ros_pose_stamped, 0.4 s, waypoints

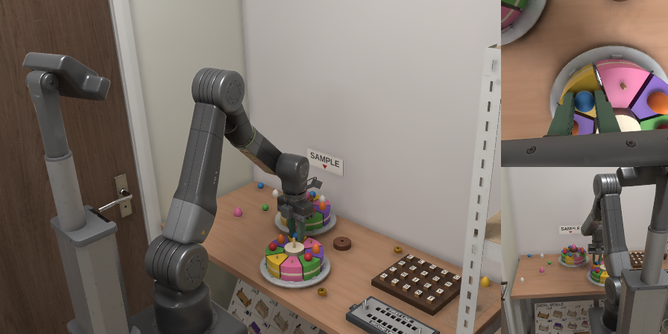R 502 32 78, 0 0 -100, 0 -100 0, 24. Base. Camera -555 -1050 999, 58 70 -41, 75 -66 -7
pose: {position: {x: 0.5018, y: 0.0318, z: 0.0784}, orientation: {x: 1.000, y: 0.001, z: 0.001, w: 0.001}}
gripper: {position: 0.0237}
base: {forward: 0.0000, left: 0.0000, turn_left: 0.000}

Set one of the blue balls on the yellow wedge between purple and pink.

pose: {position: {x: 0.5017, y: 0.0319, z: 0.0778}, orientation: {x: 1.000, y: 0.001, z: 0.000, w: 0.001}}
gripper: {position: 0.0387}
